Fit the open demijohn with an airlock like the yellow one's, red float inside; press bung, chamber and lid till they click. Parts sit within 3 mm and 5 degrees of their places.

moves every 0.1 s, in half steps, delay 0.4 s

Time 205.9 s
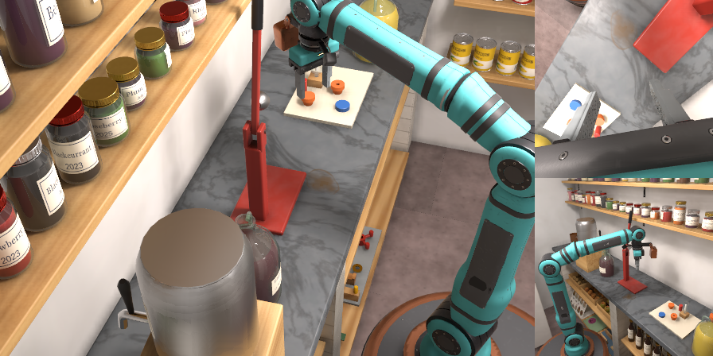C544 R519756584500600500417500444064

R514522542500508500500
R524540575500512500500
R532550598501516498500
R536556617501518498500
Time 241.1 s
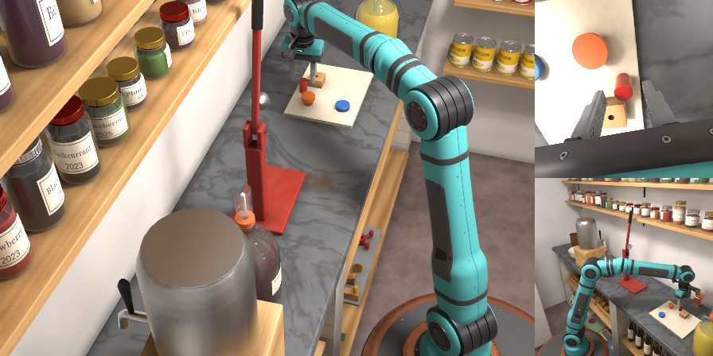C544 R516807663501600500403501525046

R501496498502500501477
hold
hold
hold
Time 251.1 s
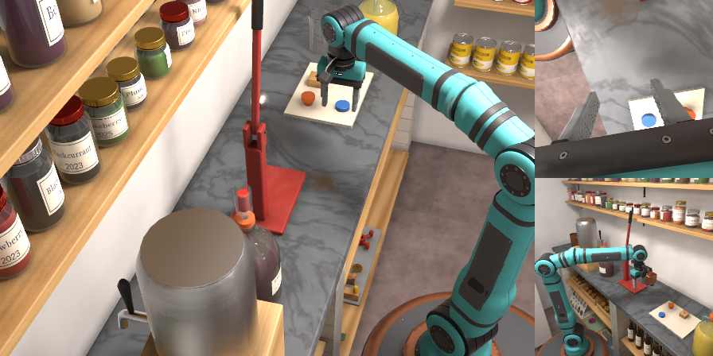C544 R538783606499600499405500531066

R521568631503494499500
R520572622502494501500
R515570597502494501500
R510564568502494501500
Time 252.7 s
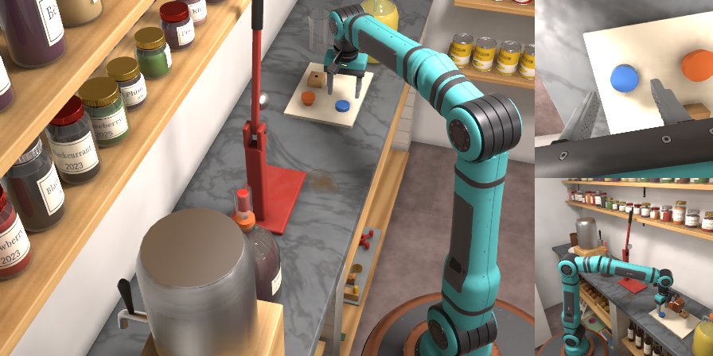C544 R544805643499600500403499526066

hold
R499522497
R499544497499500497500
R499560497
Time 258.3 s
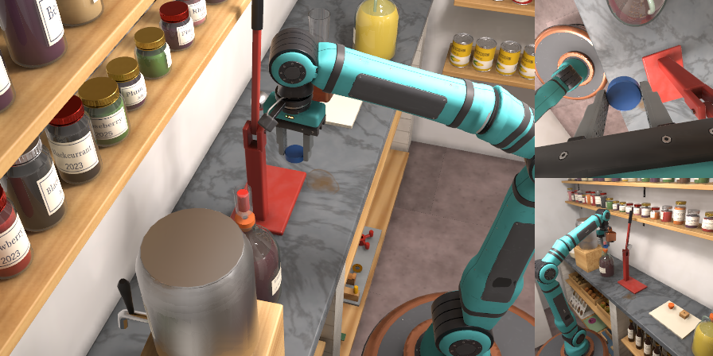C544 R503736504501600501408500539041

R426502443497482501500
R454506466
hold
hold
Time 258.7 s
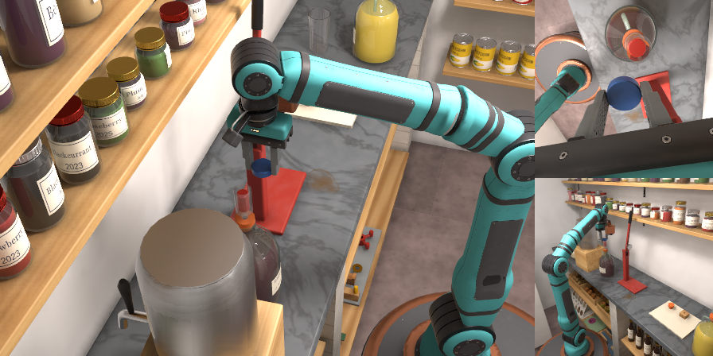C544 R487732489501600500405501531041

hold
hold
hold
R502498501
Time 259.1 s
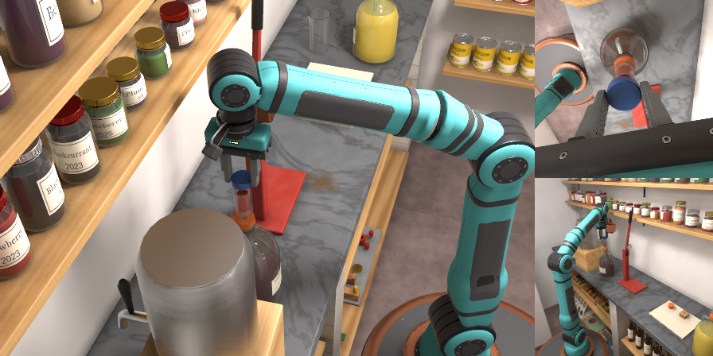C544 R481733485500600499403500526041

hold
R503498503
R505498504
hold
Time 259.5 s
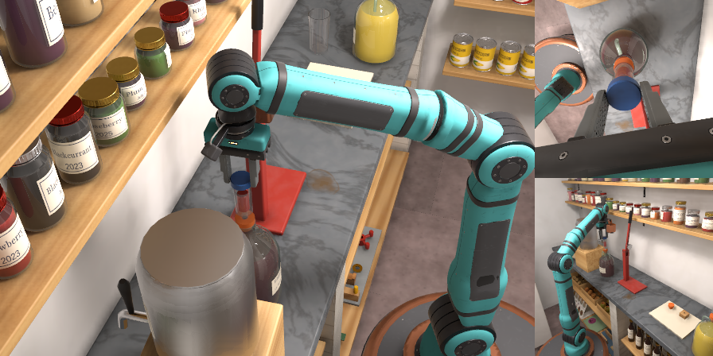C544 R481733485500600499403500526041

hold
hold
R503508499
R503518497502500501500
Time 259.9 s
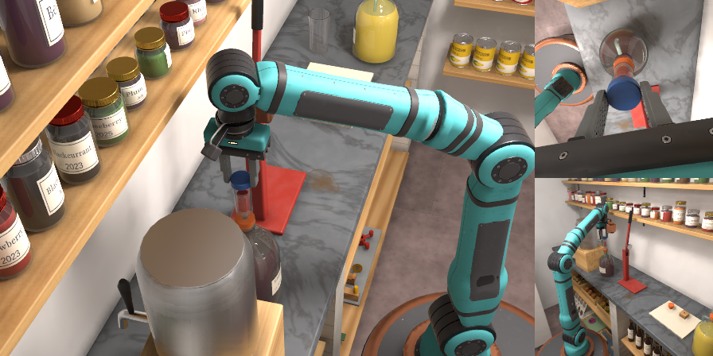C544 R481733485500600499403500526041

R503524497
R504524499
R504524501
R504520501
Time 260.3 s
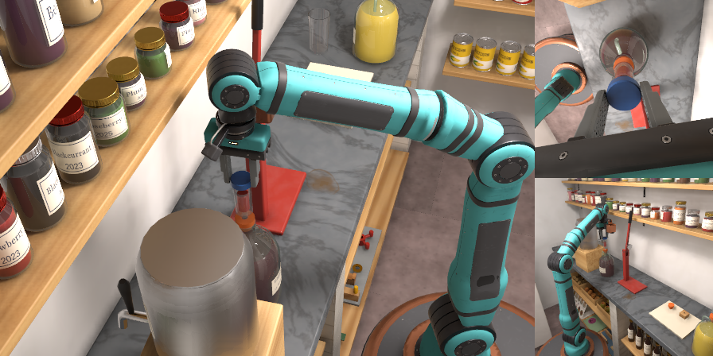C544 R481734485500600500403500526041

R504514501
R504506501500500500510
R504500501500500500509
hold
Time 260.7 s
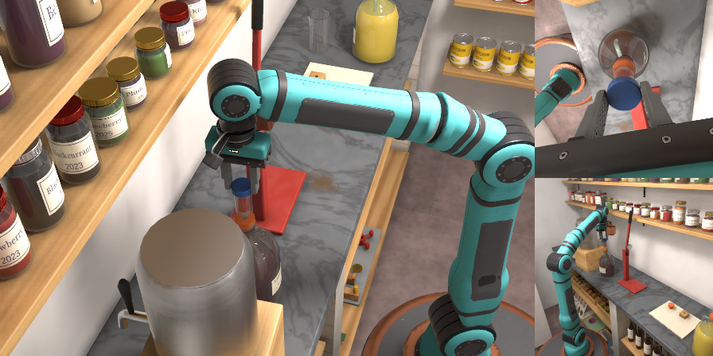C544 R481739485500600500403500526041

hold
hold
hold
R502484501
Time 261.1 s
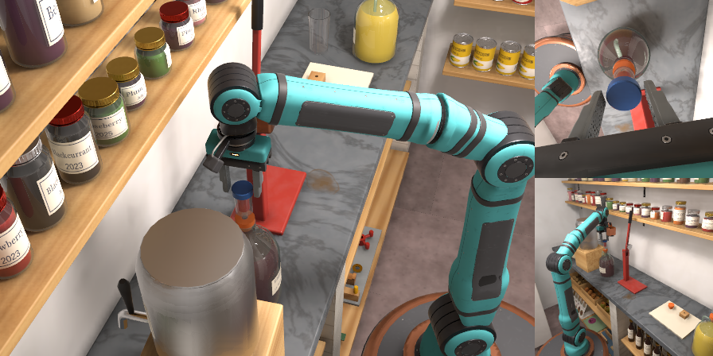C544 R481739485500600500403500526050

R502474501
R504474501
hold
hold
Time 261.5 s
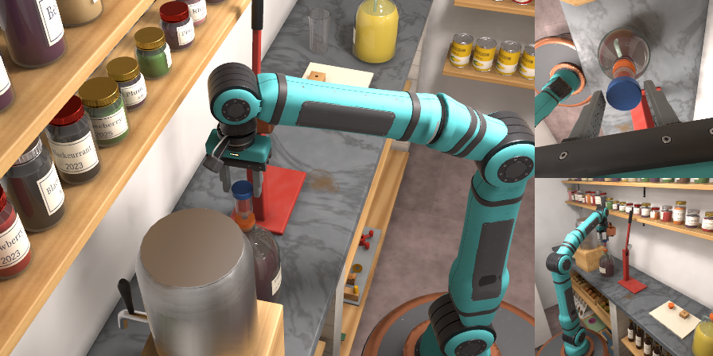C544 R481739485500600500403500526050

R504494501
R504496501500500500470
hold
hold
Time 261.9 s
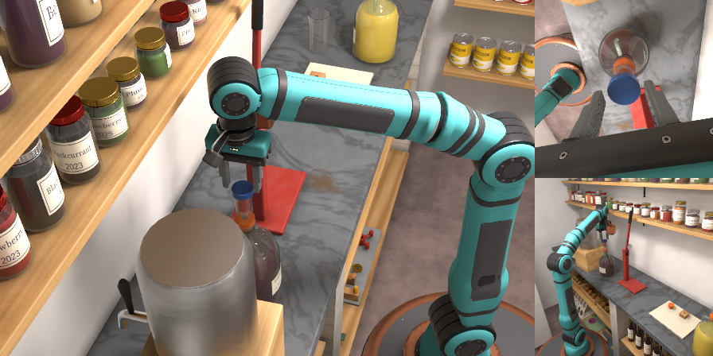C544 R481736485500600500403500526050

hold
R502498501
R502502501
R502508501
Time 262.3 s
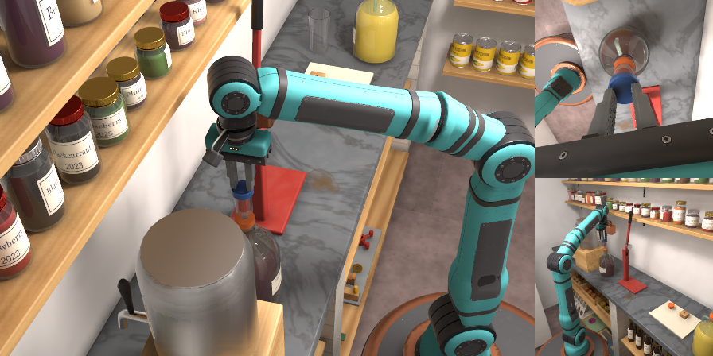C544 R481736485500600500403500526020

R502512501
R502514501
hold
hold
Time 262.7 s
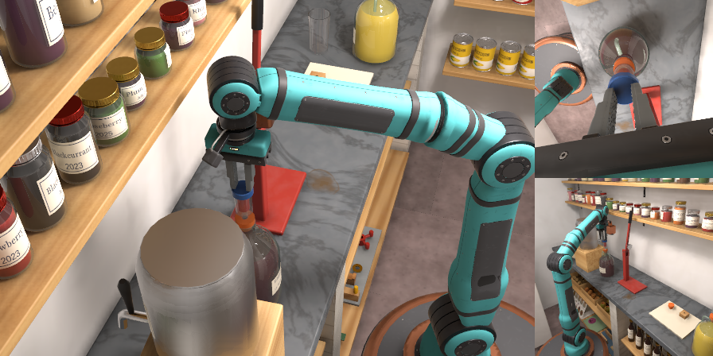C544 R481737485500600500403500526020

hold
R504494501
R508476501
R523462501
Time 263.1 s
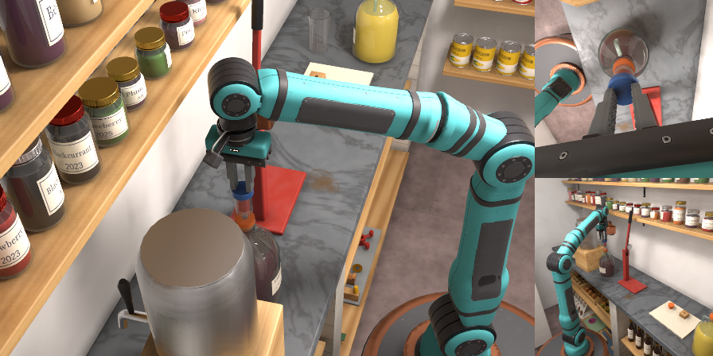C544 R481737485500600500403500526020

R542452499500500500540
R571458495500500500540
R595470491500500500540
R613480488500500500534
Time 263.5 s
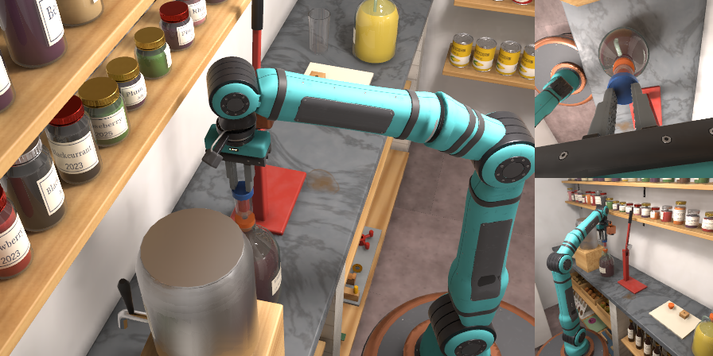C544 R482735485501600500403500526020

R617490489
R602494491500500500500
R580496492
R552498496
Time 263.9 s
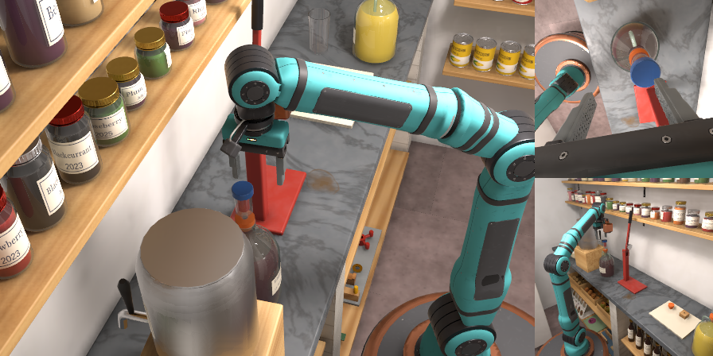C544 R496729483500600500403500526090

hold
hold
hold
hold
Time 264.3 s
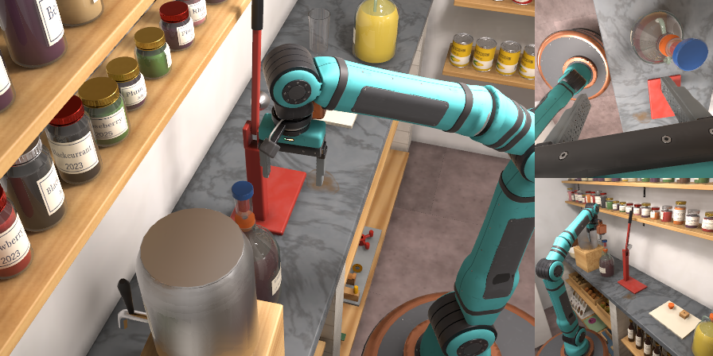C544 R507729482500600500403500526090

hold
hold
R504498499
hold
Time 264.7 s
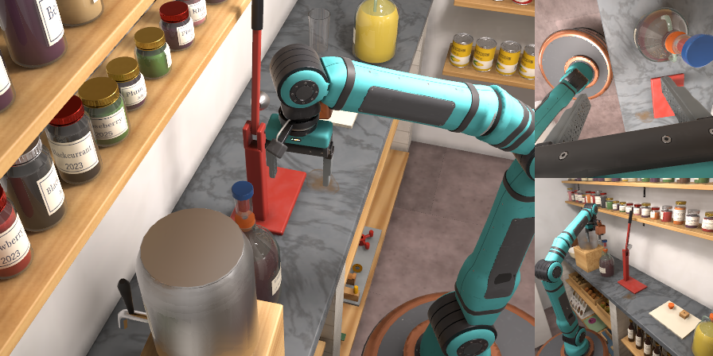C544 R508729482500600500403500526090

hold
R503496499
hold
hold
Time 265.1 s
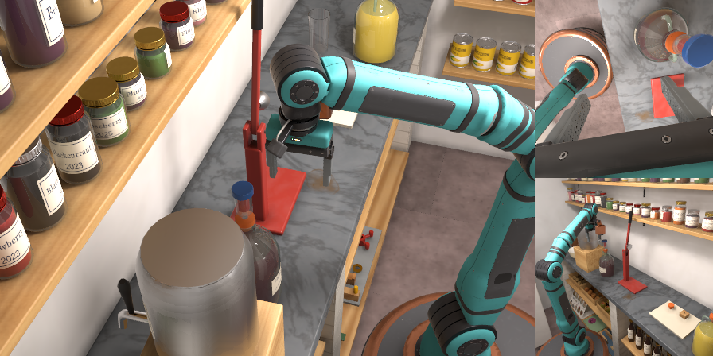C544 R509729482500600500403500526090

hold
hold
hold
hold
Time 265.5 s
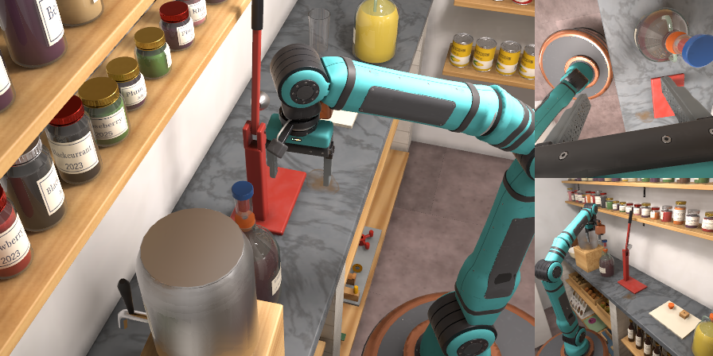C544 R509729482500600500403500526090

hold
hold
hold
hold
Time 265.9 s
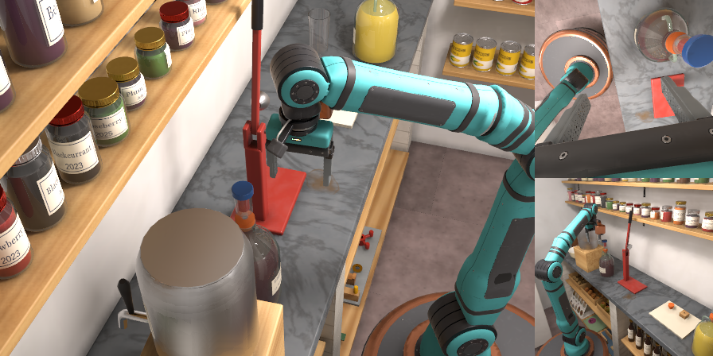C544 R509729482500600500403500526090

hold
hold
hold
hold
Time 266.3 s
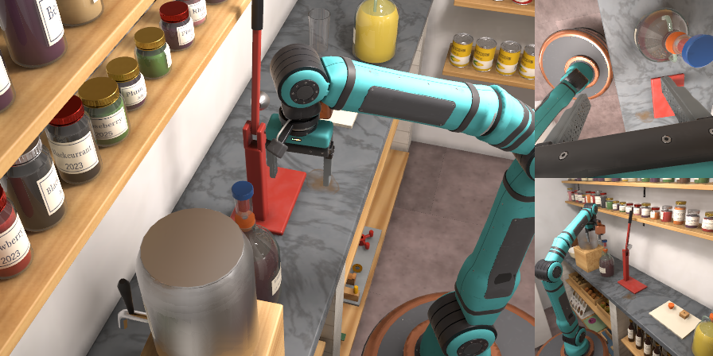C544 R509729482500600500403500526090

done
